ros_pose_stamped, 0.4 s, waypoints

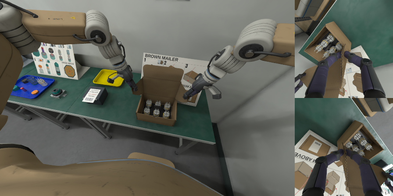R 448 -121 190, 6 25 -97, -62 77 16, 0, tips 0 -7 145, 0 7 146. L 447 168 190, 7 -26 -96, 61 78 -17, 0, tips 0 7 145, 0 -7 146. Base. Head 12 52. Camera 95 16 592, 60 13 -79, 21 -98 0
right_pose: {position: {x: 0.4477, y: -0.1214, z: 0.1897}, orientation: {x: -0.320, y: 0.938, z: 0.111, w: 0.072}}
right_gripper: {position: 0.0000}
right_thumb: {thumb_x: 0.0000, thumb_y: -0.0070, thumb_z: 0.1452}
right_index: {index_x: 0.0000, index_y: 0.0069, index_z: 0.1458}
left_pose: {position: {x: 0.4472, y: 0.1675, z: 0.1899}, orientation: {x: 0.314, y: 0.940, z: -0.113, w: 0.074}}
left_gripper: {position: 0.0000}
left_thumb: {thumb_x: 0.0000, thumb_y: 0.0069, thumb_z: 0.1451}
left_index: {index_x: 0.0000, index_y: -0.0068, index_z: 0.1459}
base: {forward: 0.0000, left: 0.0000, turn_left: 0.000}
head: {pan: 0.209, tilt: 0.908}

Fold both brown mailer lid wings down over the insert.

right_pose: {position: {x: 0.4295, y: -0.0937, z: 0.1848}, orientation: {x: -0.105, y: 0.985, z: 0.123, w: 0.067}}
right_thumb: {thumb_x: 0.0000, thumb_y: 0.0081, thumb_z: 0.1373}
right_index: {index_x: 0.0000, index_y: -0.0143, index_z: 0.1347}
left_pose: {position: {x: 0.4297, y: 0.1393, z: 0.1849}, orientation: {x: 0.100, y: 0.985, z: -0.124, w: 0.069}}
left_gripper: {position: 0.0004}
left_thumb: {thumb_x: 0.0000, thumb_y: -0.0080, thumb_z: 0.1373}
left_index: {index_x: 0.0000, index_y: 0.0144, index_z: 0.1347}
base: {forward: -0.0002, left: -0.0002, turn_left: 0.000}
head: {pan: 0.208, tilt: 0.906}
